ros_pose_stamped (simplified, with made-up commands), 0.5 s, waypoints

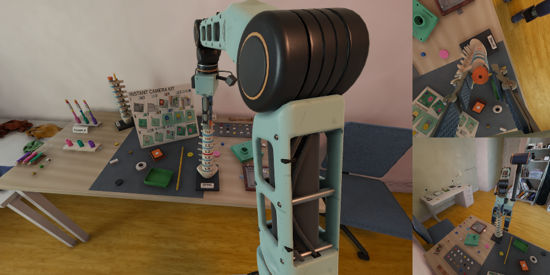R 523 118 364, -1 -1 -100, -97 23 1, 37. Base. Camera 5 133 703, 77 -2 -63, -2 -100 0
pose: {position: {x: 0.5232, y: 0.1176, z: 0.3639}, orientation: {x: 0.620, y: -0.785, z: -0.001, w: 0.005}}
gripper: {position: 0.0373}
base: {forward: 0.0000, left: 0.0000, turn_left: 0.000}

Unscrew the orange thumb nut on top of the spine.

pose: {position: {x: 0.5234, y: 0.1176, z: 0.3646}, orientation: {x: 0.660, y: -0.751, z: 0.001, w: 0.004}}
gripper: {position: 0.0234}
